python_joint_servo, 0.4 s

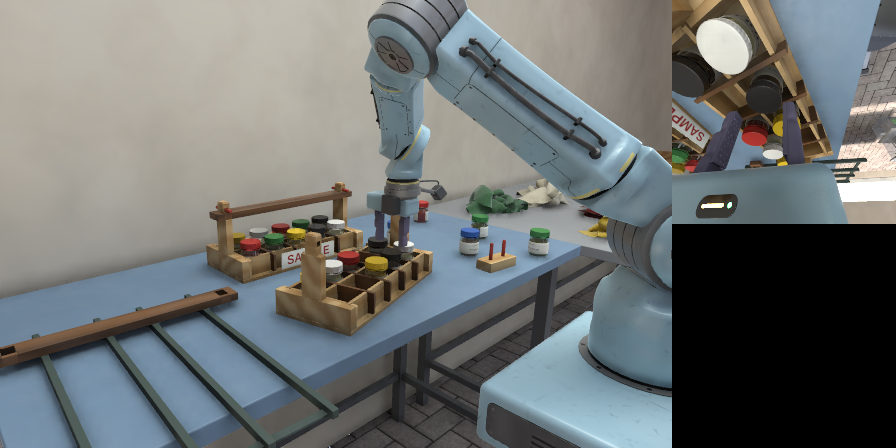R joints -44 50 -67 117 -104 -65 53, 505 -10 103, 0 -1 -100, -100 -1 0, 50. Torso joints 519. Base. Camera -93 696 383, 72 -64 -26, -67 -75 0
arm.servo_j([-0.775, 0.872, -1.165, 2.041, -1.823, -1.132, 0.926])
arm.gripper.move(0.050)
torso.move(0.519)
base.move(0.000, 0.000, 0.000)

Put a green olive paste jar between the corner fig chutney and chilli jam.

arm.servo_j([-0.674, 0.776, -1.232, 2.054, -1.925, -1.177, 0.716])
